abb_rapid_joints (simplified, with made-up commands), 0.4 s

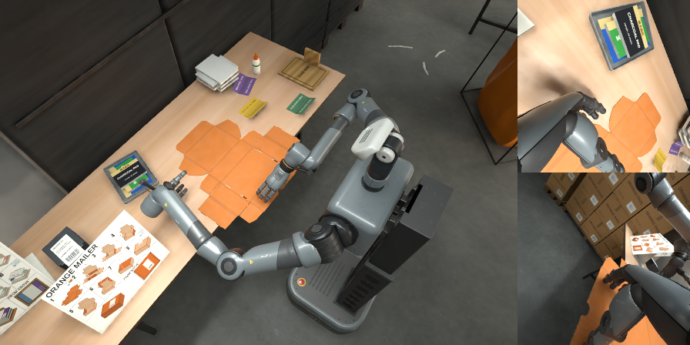R joints 47 59 -76 136 36 -46 10, 402 13 915, 25 0 -97, 13 99 4, 96, tips 17 -13 122, 29 106 123, 6 107 124, -18 108 121. L joints 50 52 -30 68 101 -75 93, 704 231 1029, 5 -98 -19, -34 -20 92, 89, tips 17 6 124, 28 -99 125, 6 -100 125, -17 -99 121. Torso joints 687. Base. Camera 11 598 2237, 32 -40 -86, -82 -57 -4
T_ROB_R: MoveAbsJ [46.6,58.6,-76.4,136.5,35.9,-46.4,9.6], v10, fine, tool0;
T_ROB_R: g_MoveTo 96.0;
T_ROB_R: Set_thumb [16.9,-13.4,121.6];
T_ROB_R: Set_index [29.1,106.5,122.9];
T_ROB_R: Set_middle [5.6,107.3,124.2];
T_ROB_R: Set_ring [-18.1,107.7,120.6];
T_ROB_L: MoveAbsJ [49.8,51.7,-30.3,67.6,100.9,-75.0,93.1], v10, fine, tool0;
T_ROB_L: g_MoveTo 88.5;
T_ROB_L: Set_thumb [17.0,5.9,123.7];
T_ROB_L: Set_index [28.3,-98.6,124.7];
T_ROB_L: Set_middle [5.6,-99.7,124.8];
T_ROB_L: Set_ring [-17.3,-99.1,120.7];
Set_torso [686.8];
Set_base [0.0,0.0,0.0];

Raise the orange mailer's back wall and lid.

T_ROB_R: MoveAbsJ [43.5,57.5,-77.7,134.3,30.3,-44.5,9.2], v50, fine, tool0;
T_ROB_R: Set_thumb [17.1,-12.8,122.0];
T_ROB_R: Set_index [29.2,106.3,123.0];
T_ROB_R: Set_middle [5.6,106.9,123.9];
T_ROB_R: Set_ring [-17.7,107.7,120.6];
T_ROB_L: MoveAbsJ [48.9,47.7,-28.5,63.5,103.5,-70.1,104.3], v80, fine, tool0;
T_ROB_L: g_MoveTo 88.1;
T_ROB_L: Set_thumb [17.1,5.8,123.7];
T_ROB_L: Set_index [28.6,-99.3,124.9];
T_ROB_L: Set_middle [5.6,-99.5,124.8];
T_ROB_L: Set_ring [-17.4,-98.9,120.7];
Set_base [-0.1,0.0,0.0];
